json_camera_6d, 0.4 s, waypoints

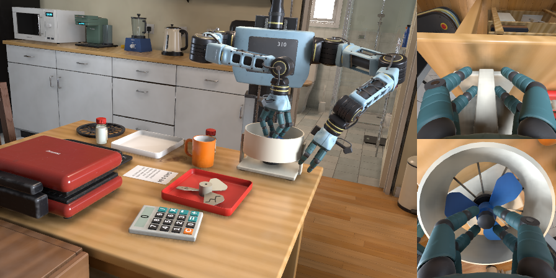R 222 -22 1311, -7 95 31, -65 -28 71, 21, tips 19 -19 131, 19 18 131, -19 19 131, -19 -18 131. L 331 78 1294, -46 78 42, -38 26 -89, 45, tips 18 31 131, 19 -31 131, -19 -22 131, -19 21 130. Base. Camera 498, 6 -95 -30
{"right": {"position": [0.222, -0.022, 1.311], "rotation": [-0.759, 0.148, -0.634, -0.647, -0.276, 0.711], "gripper": 0.021, "thumb": [0.019, -0.019, 0.131], "index": [0.019, 0.018, 0.131], "middle": [-0.019, 0.019, 0.131], "ring": [-0.019, -0.018, 0.131]}, "left": {"position": [0.331, 0.078, 1.294], "rotation": [0.802, 0.572, -0.173, -0.377, 0.260, -0.889], "gripper": 0.045, "thumb": [0.018, 0.031, 0.131], "index": [0.019, -0.031, 0.131], "middle": [-0.019, -0.022, 0.131], "ring": [-0.019, 0.021, 0.130]}, "base": [0.000, 0.000, 0.000]}

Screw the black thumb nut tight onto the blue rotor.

{"right": {"position": [0.222, -0.023, 1.312], "rotation": [-0.720, 0.163, -0.675, -0.691, -0.267, 0.672], "gripper": 0.018, "thumb": [0.019, -0.016, 0.131], "index": [0.019, 0.016, 0.131], "middle": [-0.019, 0.016, 0.131], "ring": [-0.019, -0.016, 0.131]}, "left": {"position": [0.331, 0.078, 1.294], "rotation": [0.802, 0.572, -0.173, -0.377, 0.260, -0.889], "gripper": 0.045, "thumb": [0.018, 0.031, 0.131], "index": [0.019, -0.031, 0.131], "middle": [-0.019, -0.001, 0.123], "ring": [-0.019, 0.000, 0.122]}, "base": [0.000, 0.000, 0.000]}
